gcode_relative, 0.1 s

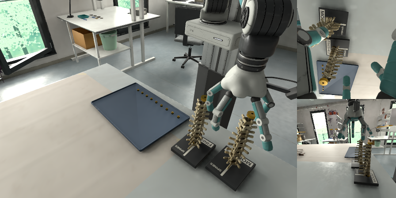R 570 524 281, 0 0 -100, 78 -63 0, 114, tips 0 -65 147, 113 -37 129, 38 53 147, -38 53 147, -113 -36 129. Base. Camera 974 721 626, -45 -68 -59, -83 56 -2

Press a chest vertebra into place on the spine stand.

G91 G1 X-11.2 Y5.2 Z9.2 A0.0 B0.0 C-1.1 S114.8
